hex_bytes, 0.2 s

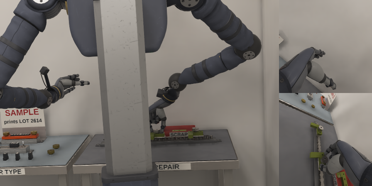R 39 468 1837, 1 100 0, -81 1 58, 19, tips 15 23 124, 15 71 125, 6 43 74, -10 40 66, -21 39 60. L -252 250 1864, 89 -6 45, 45 11 -88, 96, tips 15 12 123, 21 -106 124, 4 -106 125, -13 -107 122, -28 -104 102. Camera 527, -1 17 99, 100 6 0

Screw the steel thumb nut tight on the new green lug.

8098038097F6807517CD28008008008008008008008008008008008008008008008007FF800800800800000800800800800800800800800800800800800800800800
